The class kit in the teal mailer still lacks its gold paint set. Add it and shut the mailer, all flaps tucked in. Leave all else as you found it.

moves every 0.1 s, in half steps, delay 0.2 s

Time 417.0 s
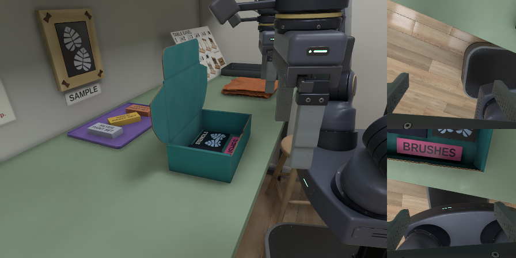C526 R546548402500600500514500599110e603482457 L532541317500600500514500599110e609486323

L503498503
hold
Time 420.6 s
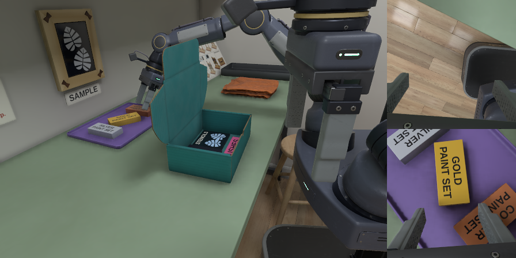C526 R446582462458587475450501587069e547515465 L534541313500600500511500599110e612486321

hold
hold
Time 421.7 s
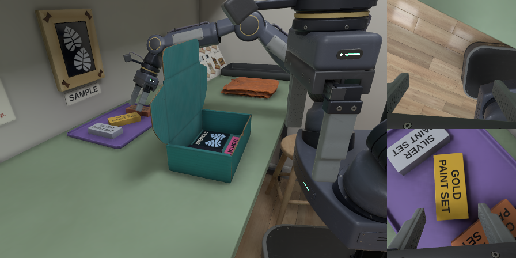C526 R444582461457586475450500587069e545518465 L534541313500600500511500599110e612486321

R478528484
R482526490
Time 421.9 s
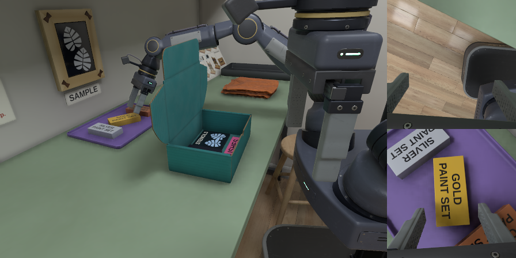C526 R441585459457587476450500587069e542521463 L534541313500600500511500599110e612486321

R484524491
R491514495
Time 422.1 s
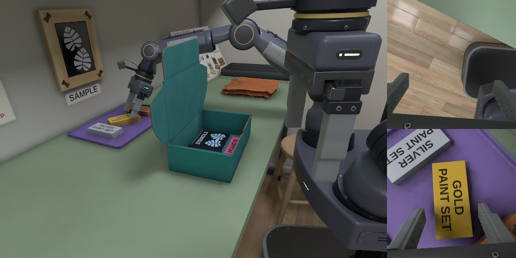C526 R438588457457587476451500587069e540525462 L534541313500600500511500599110e612486321

R499504497
R502498501
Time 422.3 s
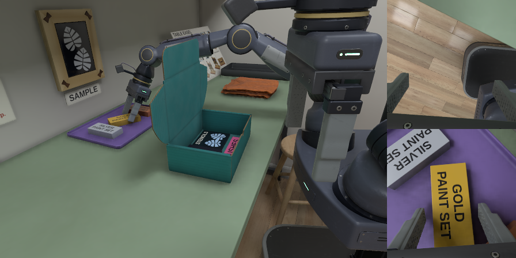C526 R437590456457587476451500587069e539526462 L534541313500600500511500599110e612486321

hold
hold
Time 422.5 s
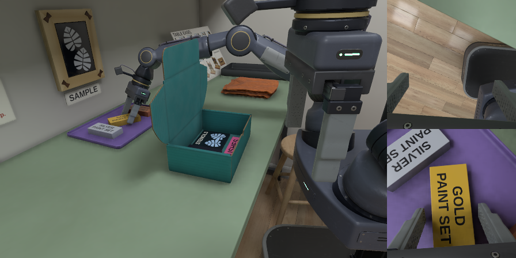C526 R436591456456587476451500587069e539527462 L534541313500600500511500599110e612486321

hold
R502498501500500500479
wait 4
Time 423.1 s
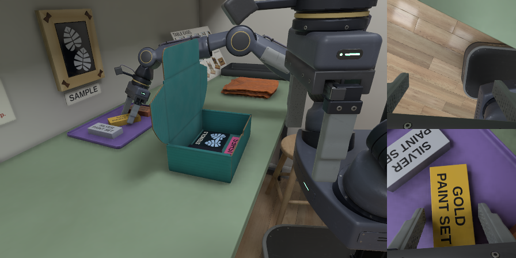C526 R436591456456587476451500587069e539527462 L534541313500600500511500599110e612486321

hold
hold
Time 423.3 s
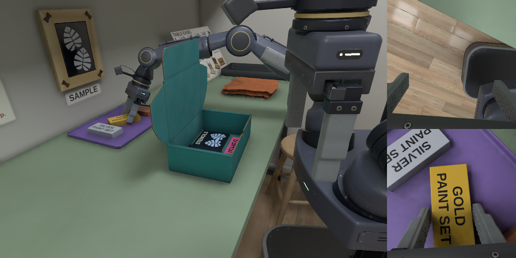C526 R436591456456587476451500587049e539527462 L534541313500600500511500599110e612486321

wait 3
R509468505 L489500515505514504460
R516438507 L478502529508528507460
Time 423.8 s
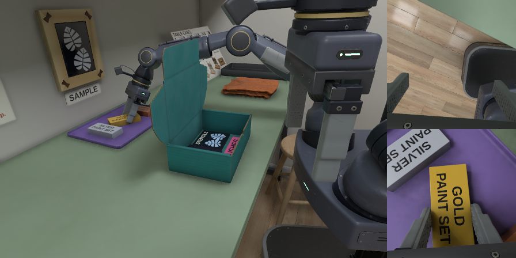C526 R436591456457587476451500587049e539527462 L534541313500600500511500599110e612486321

R530420512499496502500 L474502534510534508460
R546426515500492500500 L474502534510536508500
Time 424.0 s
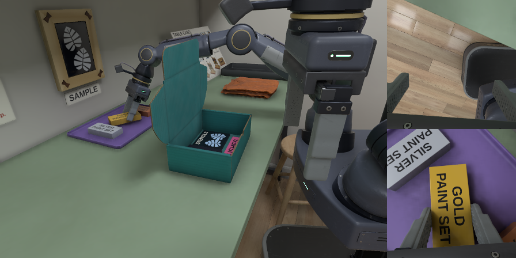C526 R437587457457587476451500587049e540526462 L532541315499600502518498598110e612486321

R572440519500486500500e555428518 L474502536512536508500
R592464520498478499500e567426526 L474500536511534510460
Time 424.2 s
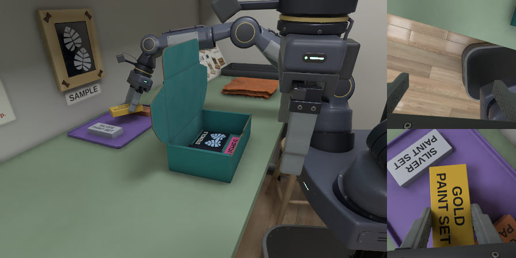C526 R441579458457587475449499586049e543521463 L529541318497600506530495595106e610486321

R606478522498474499500 L474500536511534510460
R608484523500472500500 L474502536510536509465
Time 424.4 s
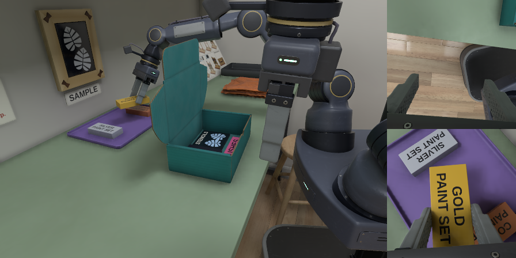C526 R451573460459587471442500582049e552509466 L526541323494599512545492589070e607486321

R609486521500472500500 L474502536510534508500
R608486523501474498500 L476502536510534508500
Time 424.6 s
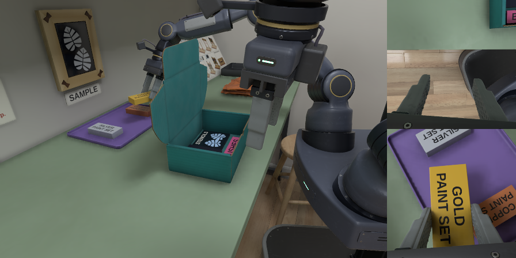C526 R463572463462586467434500575049e561503470 L522542326493598517557490582041e605486320

R610484523501474498500 L476500534512534508500
R612484524500472500500 L474500534511536510500
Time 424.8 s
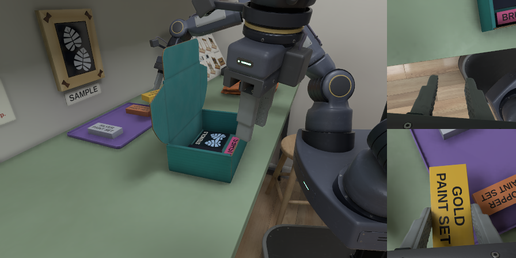C526 R471571464464586464429500571049e565500472 L520542329493598520564489576035e604486320

R611486522500472500500 L474500534511534510500
R608486523501472498500 L476502534510534508500
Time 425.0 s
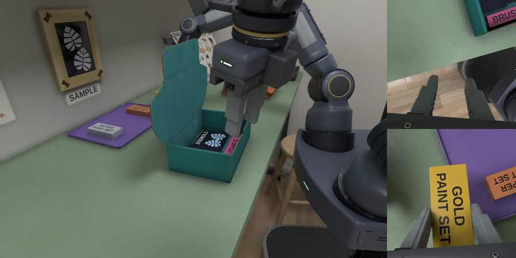C526 R485569467469586461421499562049e577494477 L517542334493596526576488564035e599486320

R606484522501474498500 L476502534510534508500
R611484522500472500500 L476502534510536508500
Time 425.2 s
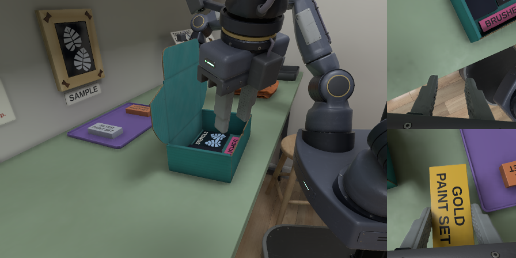C526 R494568469472587459417499556049e582493479 L515542336493595530582488556035e598486321

R609486515500472500500 L479500533510534508500
R609486506499472497500 L476500534512534508500
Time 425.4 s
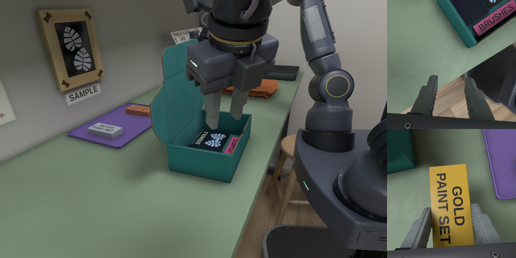C526 R505566471476587456412499547049e589490480 L512543340495594534589489545035e594486321

R591488486499474497500 L476502534511534510500
R567492469500478500500 L477502530510532509500
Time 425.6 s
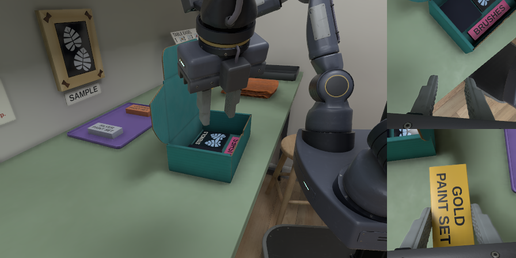C526 R519564473481587453407499536049e601488480 L509543345498592539595490530035e588487321

R533496475500488500500 L488500517507520504500
R512496489
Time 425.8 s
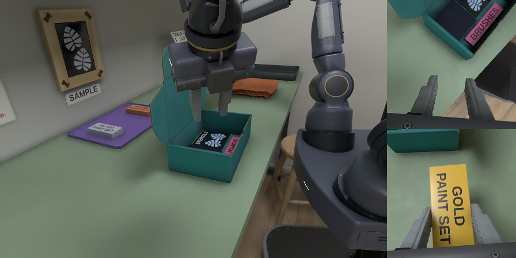C526 R526564470485586452404499528049e607487480 L506543348499591542598492517035e585488321

hold
R502498501
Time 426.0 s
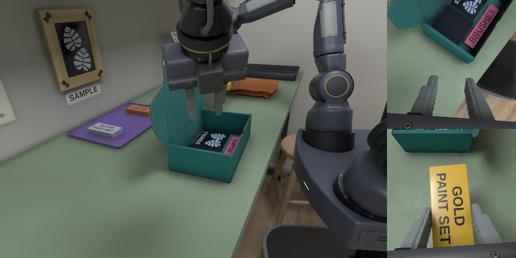C526 R528564468486586452404500526049e608487479 L505543349501590544599492514035e583488321

hold
hold
hold
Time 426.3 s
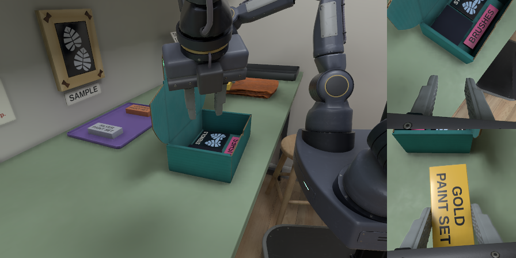C526 R528563469486586452404500526049e608487479 L505543349501590544599492514035e583488321

L504498499
hold
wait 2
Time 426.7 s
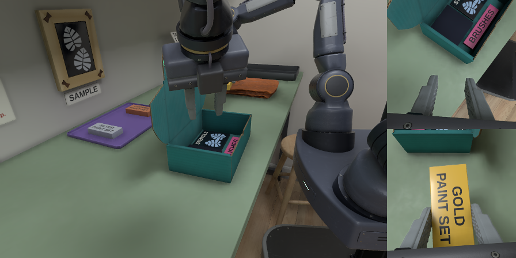C526 R528563469486586452404500527049e608487480 L506543349501590544599492514035e584488321

B500501500
B499508495
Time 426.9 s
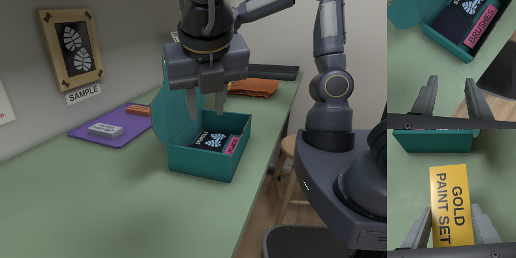C526 R528563469486586452404500527049e608487480 L506543349501590544599492514035e584488321

B497521487
B496536478
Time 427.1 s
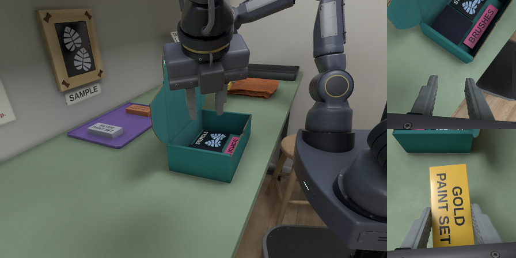C526 R528564468486586452404500527049e608487479 L506543349501590544599492514035e584488321

B495548471
B494556465
